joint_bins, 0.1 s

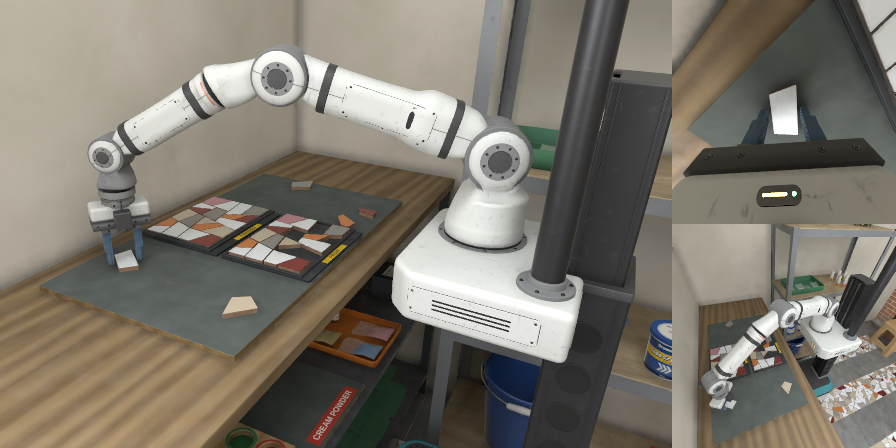R joints -21 68 54 0 58 55, 732 259 31, 1 0 -100, -55 -83 -1, 45. Torso joints 591. Base. Camera -115 985 573, 41 -82 -40, -89 -46 4

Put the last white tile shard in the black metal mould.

128 128 128 128 128 128 71 128 128 128 128
